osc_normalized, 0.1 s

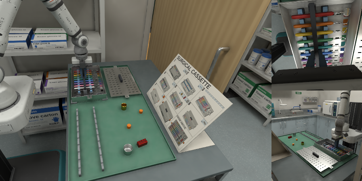R 436 208 52, 0 -4 -100, 100 1 0, 11. Base. Camera 436 -720 640, 29 75 -60, 95 -29 10

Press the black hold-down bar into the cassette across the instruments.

[-0.002, 0.001, -0.014, 0.000, 0.000, 0.000, 1.00, 0.000, 0.000, 0.000]
